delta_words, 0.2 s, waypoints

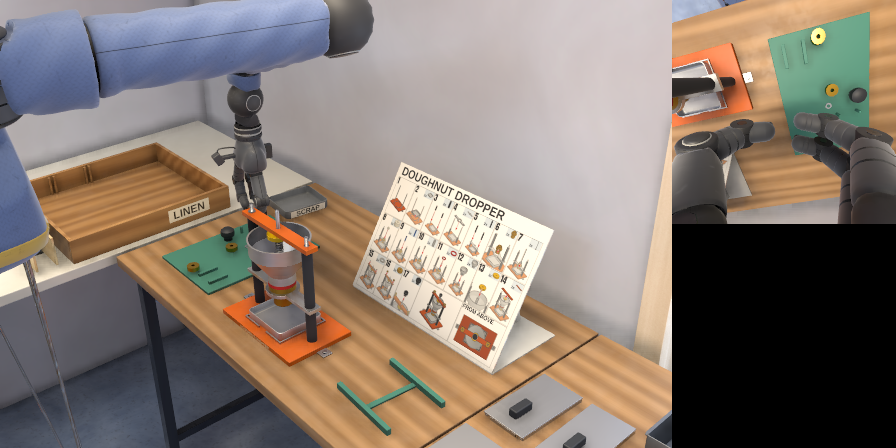R -215 870 1675, -1 100 -2, -37 1 93, 20, tips 0 -22 159, 15 21 160, -15 21 160. Base. Camera 1036, -2 48 88, 100 3 0

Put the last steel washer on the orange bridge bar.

R left 11 down 35 away 38 tipaway 1 cw 9 close 1t500499500i500500500m500499500 B500500500
